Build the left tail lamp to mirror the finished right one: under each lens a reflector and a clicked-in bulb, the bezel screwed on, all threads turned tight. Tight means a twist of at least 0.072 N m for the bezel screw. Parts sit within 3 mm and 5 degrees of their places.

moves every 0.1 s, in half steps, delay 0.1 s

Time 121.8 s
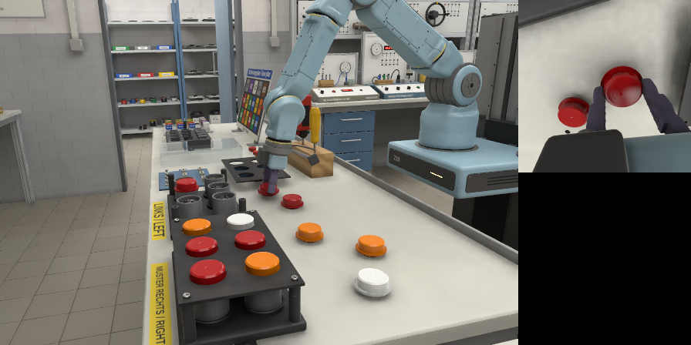C517 R506575474483598496477500597044e559458496

R429428488e496496524
R407452485
R395476483
R394490481
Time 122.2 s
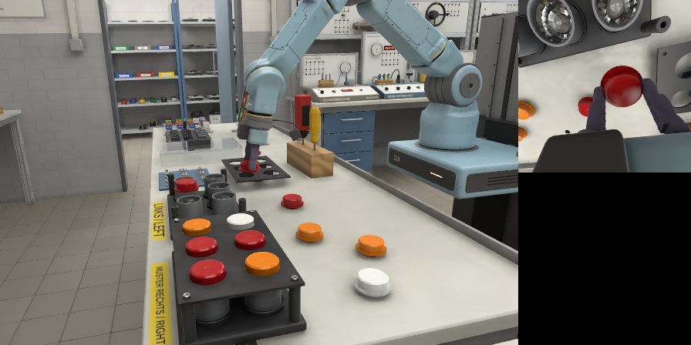C517 R492562472483599497477500597044e557459499

R398494483
R410496485
R422502487
R431502487
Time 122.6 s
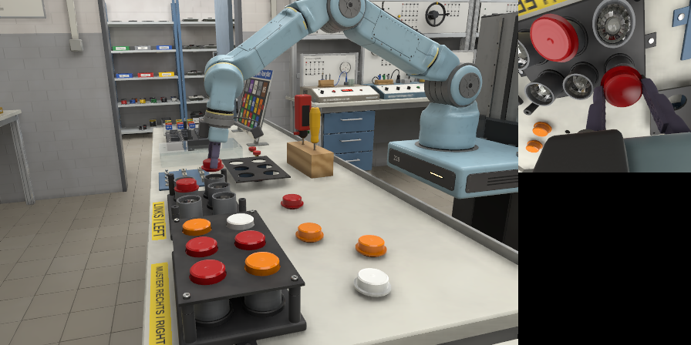C517 R471561469484599496477500597044e548476497

R439508487
R452516488
R469516494
R487508499
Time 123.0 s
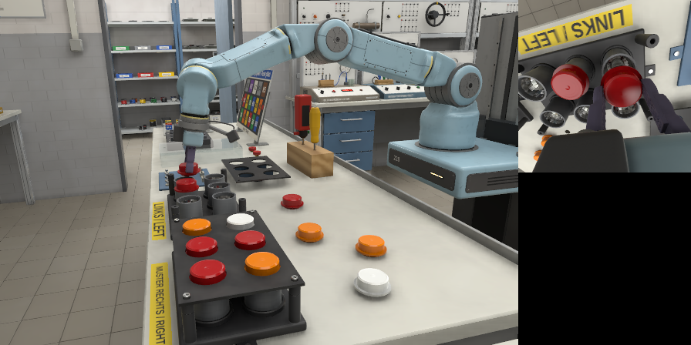C517 R457563466483599496478500597044e540497494

R497502500
hold
hold
R500504500
